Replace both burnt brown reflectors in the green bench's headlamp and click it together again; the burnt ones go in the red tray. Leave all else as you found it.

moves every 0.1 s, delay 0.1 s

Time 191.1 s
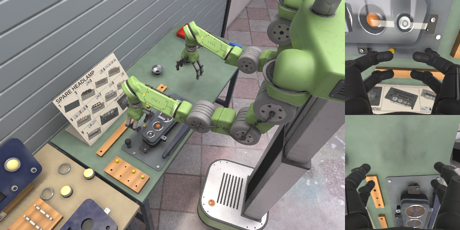C552 R528741515500600500583500444114t518435647i518565647m482565647r482435647e594689475 L465749431501600500449500414030t518523631i518477630m482477630r482522630e533689395

L502523505
L501520500
L501516499501500501500
L502514499
L501509499
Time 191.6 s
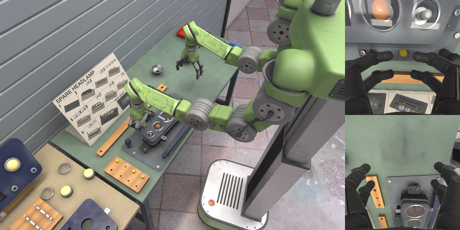C552 R528741515500600500583500444114t518435647i518565647m482565647r482435647e594689475 L465759436500600500449500414030t518523631i518477630m482477630r482522630e532691397

L501504499
hold
hold
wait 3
L501499498
hold
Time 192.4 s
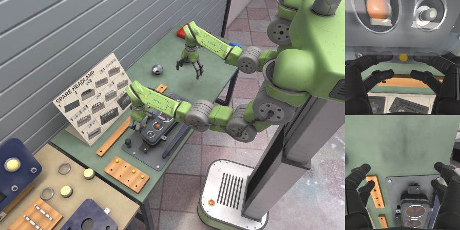C552 R528741515500600500583500444114t518435647i518565647m482565647r482435647e594689475 L466762436500600500449500414030t518523631i518477630m482477630r482522630e533692397

hold
hold
Lt500493500i500505500m500505500r500495500
hold
Li500505500r500495500
Lt500497499i500505500m500505500r500495500
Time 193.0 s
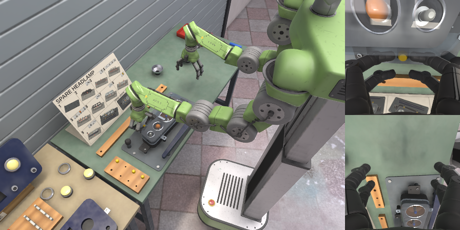C552 R528741515500600500583500444114t518435647i518565647m482565647r482435647e594689475 L466762435500600500449500414020t518517631i518481630m482481630r482519631e533692397

Lt500498500i500505500m500505500r500495500
Lt500498500i500505500r500495500
Lt500497500i500505500m500505500r500495500
Lt500502500i500499500m500505500r500495500
Lr500495500
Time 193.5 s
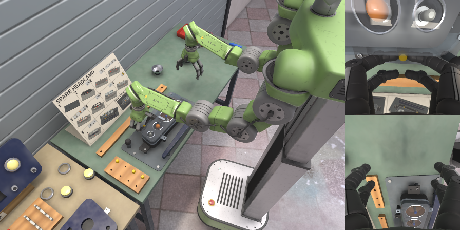C552 R528741515500600500583500444114t518435647i518565647m482565647r482435647e594689475 L466762435500600500449500414013t518515631i518486631m482488630r482511631e533692397

Li500499499m500505500r500495500
Lm500505500r500495500
Lm500505500r500496500
Lt500494498i500506498m500505497r500495497
Lt500485492i500518489m500516488r500483487
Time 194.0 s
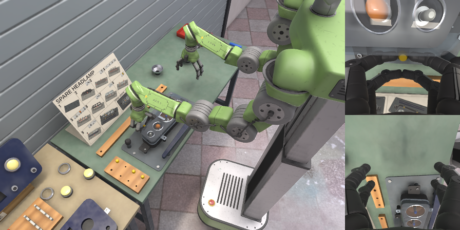C552 R528741515500600500583500444114t518435647i518565647m482565647r482435647e594689475 L466762435500600500449500414016t518517631i518485630m482493631r482506631e533692397

Lt500479487i500528480m500525478r500474477
Lt500480486i500529477m500527476r500472475
Lt501480486i500530477m500527477
hold
hold
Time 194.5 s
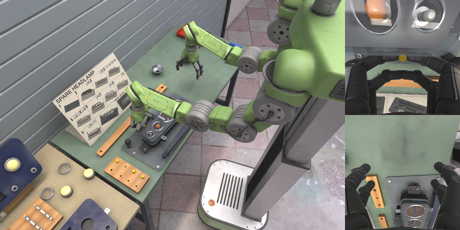C552 R528741515500600500583500444114t518435647i518565647m482565647r482435647e594689475 L466762435500600500449500414011t519513630i518487630m482494629r482505629e533692397

Lt499479485
L502497499
L502495499
L502493499
L502492499i500530474
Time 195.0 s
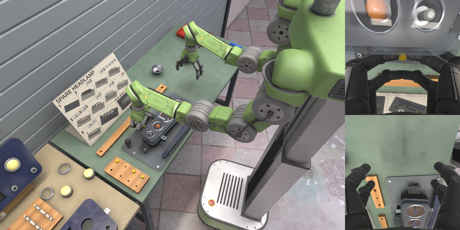C552 R528741515500600500583500444114t518435647i518565647m482565647r482435647e594689475 L465761435500600500449500414010t520513631i518487631m482494629r482505629e533692397

hold
L502498499
hold
hold
R497500492 L501492499t498483487i501527479m500524482r500476481
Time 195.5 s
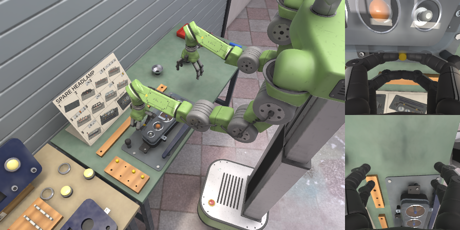C552 R528741515500600500583500444114t518435647i518565647m482565647r482435647e594689475 L466760435500600500449500414010t520513631i518487631m482494629r482505629e533691397

R494500483 L501484499t498486490i501522484m500520487r500480486e499498500
R489500470 L501475498t499488491i501519486m500517489r500483488e498495500
R484500460 L500471495t501490493i501517489m500515491r500485490e498493499
R480500453 L498476484500496500500t501491494i501516490m500513492r500486491
R479501451 L495486471500492499500i501514491m500512493r500487492
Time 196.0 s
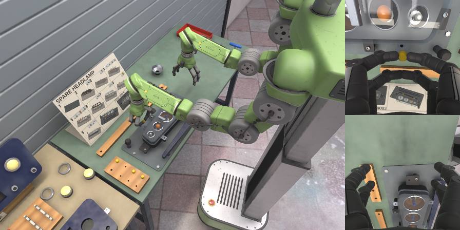C552 R521741498500600500583500444114t518435647i518565647m482565647r482435647e592690471 L465748433499600500451500413010t518513631i518487631m482495629r482505630e534690395

R479500450 L493494459500488499500t501492495i501513492m500511493r500488493
R479501450 L492498454500485500500i501513492m500511494r500489493
R479500451 L492500454500483500500i501512492m500510494
R479500451 L493499457500482500500t500493496i501512493
R479501451 L494499461500482500500i501512493r500490494
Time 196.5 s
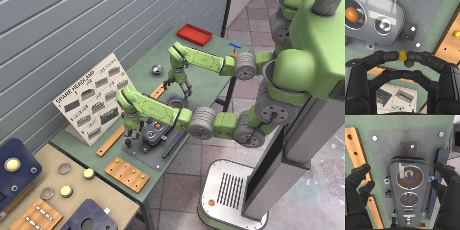C552 R509742472501600501583500444114t518435647i518565647m482565647r482435647e585691466 L461747410500600501477501403010t519513631i518487631m482494630r482505630e534690385

R480501451 L494499463499482500500i501512493
R480500453 L494500464499482500500i501511493m500509494
R482501458 L495499465500482500500i501511494
R487509470 L495499466500483500500i501511494
R493516482 L495499466499483500500i501511493
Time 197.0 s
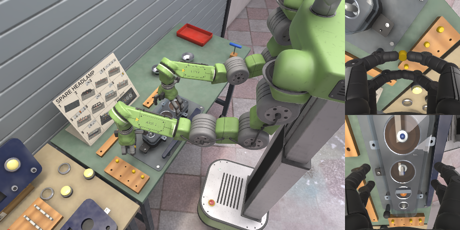C552 R499743450501600501583500444114t518435647i518565647m482565647r482435647e575691459 L457747392500600501507501400010t519513631i518487631m482494630r482505630e533690379

R498520492 L494499466499482500500i501512493
R500519499 L495499466500482500500i501511493m500509495
R501517502 L495500465500483500500i501511494
R501514502 L495501466499483500500i501511494
R502508501 L495507469499482500500i502512493
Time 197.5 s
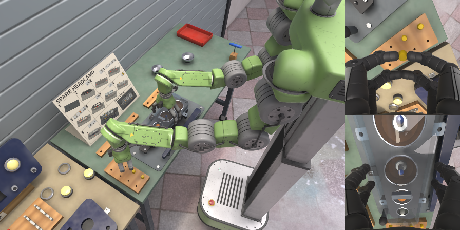C552 R497753447501600500583499444114t518435647i518565647m482565647r482435647e573694458 L453747373500600501539500408010t519513631i518487631m482494630r482505630e531688372

L496514473500482501500i502512493
L497523480500483501500i502511494
L499531488499485500500i502511494
R501499501 L501528495499490500500i502511494
Re498498500 L502521499500494501500i502512493e500510500
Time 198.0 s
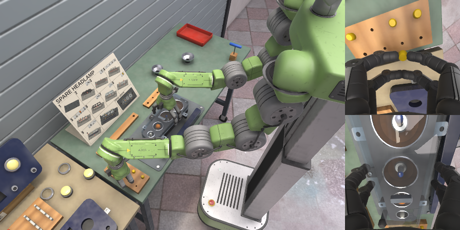C552 R497755447500600500583500444114t518435647i518565647m482565647r482435647e574695458 L451759362501600500565499424010t519513631i518487631m482494630r482505630e528689367

L502510501i502512493
Li502511493
L501498501i502511494
Li502511494
Li502512493
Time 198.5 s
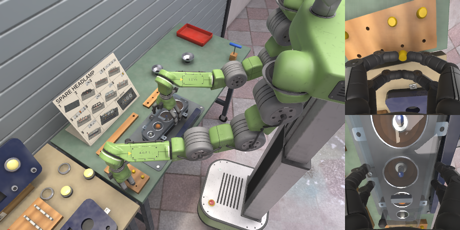C552 R497755447500600500583500444114t518435647i518565647m482565647r482435647e574695458 L451763362500600501567500426010t519513631i518487631m482494630r482505630e528692367

Li502512493
R501500501 L501499502i502511494
R501500502 L502499502i502511494
Li502511493
Li502512493
Li502512493
Li502511494
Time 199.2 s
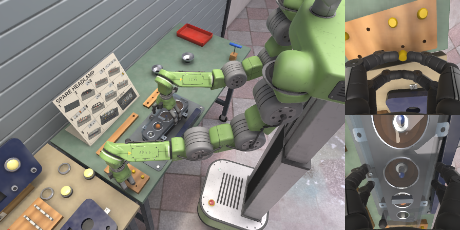C552 R497755447500600500583500444114t518435647i518565647m482565647r482435647e574695458 L451763362500600501567500426010t519513631i518487630m482494630r482505630e528692367

Rt500506500i500495500m500495500r500505500 L502501501i502511494
R501498501 L503506502i502511493
R501497501500499501500i500495500m500495500r500505500 L503510503i502512493
Rt500497500i500495500m500495500r500505500 L502510502i502512493
Ri500499500m500495500r500505500 L502510501i502511494
Rm500495500r500505500 L501510500i502511494
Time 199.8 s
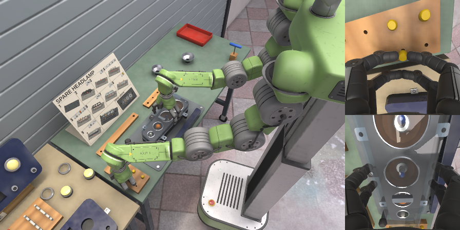C552 R497754447500600500583500445105t518439647i518560646m482559647r482441647e574695458 L452767363500600501567500426010t519513631i518487630m482494630r482505630e528693367

Rt500502500i500498500m500498500r500502500 L501509500i503511493
Rt500508501i500490501m500491501r500509501 L501506501i503512493
Rt500512501i500483501m500484501r500517501 L502504501i503512493
Rt500513501i500479501m500480501r500521501 Li503511494
Li503511494
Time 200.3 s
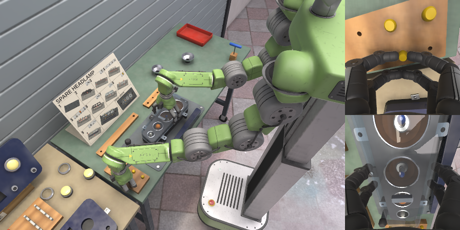C552 R497754447500600500583500445102t518440647i518558646m482556647r482442646e574695458 L451771363500600501567500426011t519513631i518487630m482494630r482505630e528694367

Li503511494
Li503511494
Li503511494
Li503511494
Li503511494
Li503511494
Li503511494
Li503511494
Rt500522501i500466499m500467498r500534499 Lt500497498i502506497m500505497r500495497
R501499500t500535498i500448492m500449491r500552492 Lt500500501i500501500m500501500r500499500
Rt500538497i500443490m500445489r500556489 Lt500501500i500499500m500499500r500501500
R501499500t500538497r500556489 Lt500502500i500498500m500499500r500501500
R501499500i500443489m500444488 Lt500502499m500498499r500502499
Lt500503500i500497500m500498500r500502500
R501496500 Lt500509502i500492500m500488500r500512500
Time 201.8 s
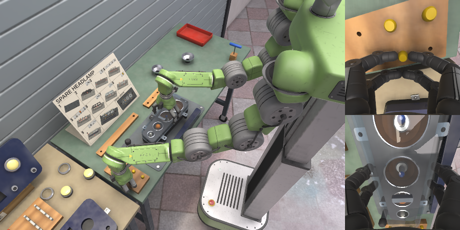C552 R497754447500600500583500445099t518442647i518557647m482555647r482444647e574695458 L452772363500600501567500426015t519516630i518485630m482492630r482507631e528694367

R502492501 Lt500512501i500487500m500486500r500515500
R502487501 L502496500t500512501i500491500m500488500
R502485500 L502491500t500510501i500497500
R501483500 L501482500t500501500i500502500
R501484501 L501475501t500495499
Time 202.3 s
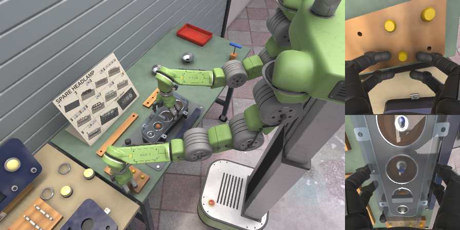C552 R497750447499600500583501445099t518442647i518557647m482555647r482444647e574694458 L452770363500600501567500426039t519529631i518474630m482478630r482522630e528694367

R501487501 L501474501t500493499
R502493501 L502479501
L501486500
L501494500
hold
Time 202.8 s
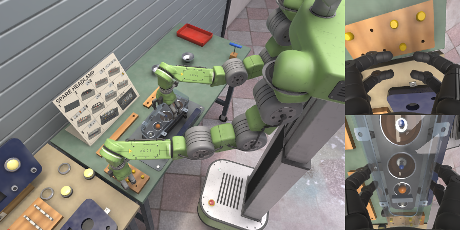C552 R497745447500600500583500445099t518442647i518557647m482555647r482444647e574692458 L452760363500600500567500426031t519523630i518476630m482477630r482522630e529691367

hold
hold
R502492503 L502491501t500506500i500494500m500493500r500507500
R503485507 L503482502499499500500t500511504i500488505m500488505r500513505
R506487520 L505473508499498500500t500513509i500484512m500484512r500517512
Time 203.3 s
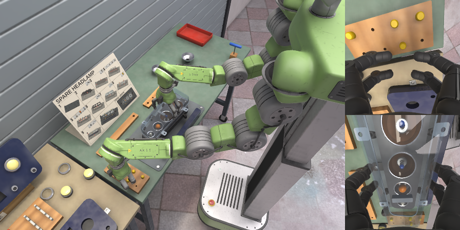C552 R497743448499600500584500445099t518442647i518557647m482555647r482444647e574691458 L451757363500600500567500426037t519526630i518474630m482474630r482526631e529691367

R510493534 L509469516500498500500t500517515i500482515m500482515r500518515
R513497545 L516476529500497500500t500517511i500484510m500484510r500516510
R514498551 L522487539500497500500t500518506i500483505m500483505r500517505
R515499553e511497516 L525495545500497499500t500514502i500485502m500485502r500515502e518506516
R516499552e511496515 L525498546500496499500t500510501e508506509
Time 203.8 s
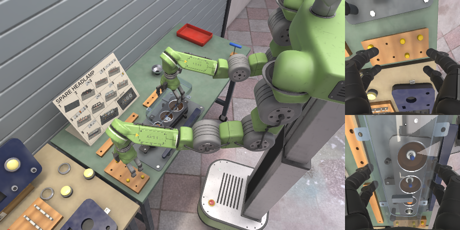C552 R503741468499600499584500445099t518442647i518557647m482555647r482444647e579691464 L459746376499600500571500430090t519553647i518447646m482447646r482553647e535689372

R517499550e505499508 L525500546500496499500t500506500m500494500r500505500e517503515
R519499549 L525501546501496500500
R524500548 L525501545501496500500
R527499547 L525500545501496500500
R530499545500501500500 L525499545500496500500
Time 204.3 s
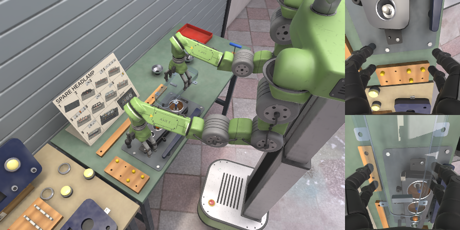C552 R513741495499600499584500445099t518442647i518557647m482555647r482444647e586690471 L472747401500600500576500435105t519561647i518439647m482439647r482561647e545691379

R532499542 L525499545500496500500
R534499540 L525500545501496499500
R536499538501500500500 L525500545501497499500
R538499536 L524500544500497500500
R540499535 L524499544501497500500
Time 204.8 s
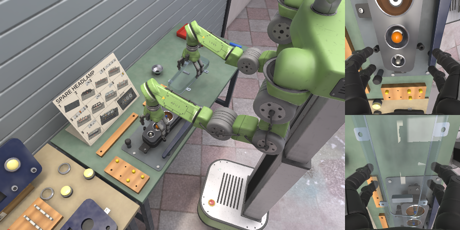C552 R531741518499600499583501444099t518442647i518557647m482555647r482444647e594690475 L485747425500600499581500441105t519561647i518439647m482439647r482561647e551689386

R540500535 L524499543501497500500
R537505532 L522501539
R528518524 L516508529501499500500
R518532515 L509515517
R508541506e501510501 L504520506e499511504
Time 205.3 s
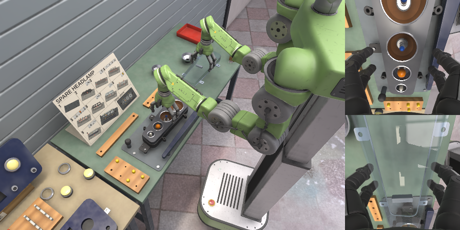C552 R550747534499600499583501444099t518442647i518557647m482555647r482444647e601691476 L496749445499600499583500444105t519561647i518439647m482439647r482561647e553688394

R502543500e501518499 L501520501e500507501
R500536497 L501517498
R500525498 L501513498
R500517499 L501507498500500500500
R501514498
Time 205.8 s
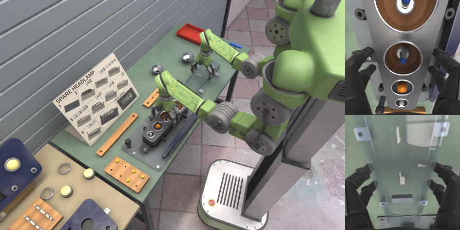C552 R551766535499600499583500444099t518442647i518557647m482555647r482444647e601699477 L496758446500600500583500444105t519561647i518439647m482439647r482561647e554691395

R500507498
hold
hold
hold
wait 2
L500500498
